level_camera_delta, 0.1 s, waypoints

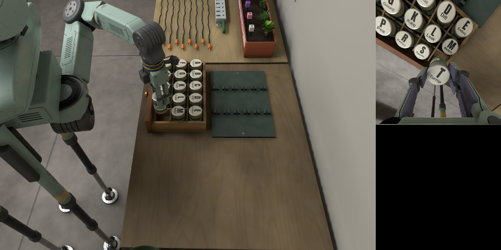R -123 772 669, 0 100 0, 54 0 -84, 46. Base. Camera 930, -3 82 58, 100 3 0

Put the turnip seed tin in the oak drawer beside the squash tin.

R500515500500501500497 B500499500
